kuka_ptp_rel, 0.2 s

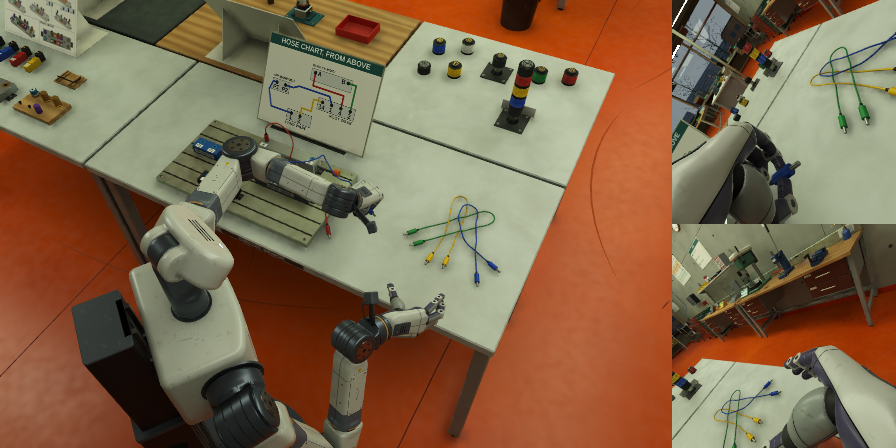R joints 22 9 -21 140 0 -89 95, 519 -82 235, 58 72 -38, 76 -65 -6, 96, tips 15 -12 123, 21 106 124, 4 106 125, -13 107 122, -28 104 102. L joints 77 50 -78 115 36 -97 71, 575 267 129, 7 26 -96, -95 -29 -14, 1, tips 17 -35 105, 18 -57 108, 6 -45 62, -10 -43 56, -22 -41 51. Torso joints 629. Base. Camera 91 -665 1400, 24 57 -78, 90 -42 -4

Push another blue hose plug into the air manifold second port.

L: PTP_REL {A1 -4.00, A2 0.19, A3 -1.15, A4 -0.44, A5 -0.26, A6 4.25, A7 -1.46}
L: GRIP(0.0)
